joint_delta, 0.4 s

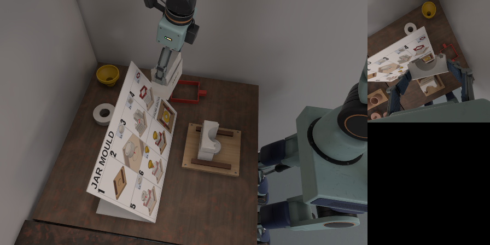R joints 28 17 17 103 -10 52 -173, 514 -129 325, 14 -8 -99, -24 -97 4, 103. Torso joints 366. Base. Camera 422 391 893, 3 -51 -86, -99 -14 4

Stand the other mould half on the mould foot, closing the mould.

R504498497518495485497490
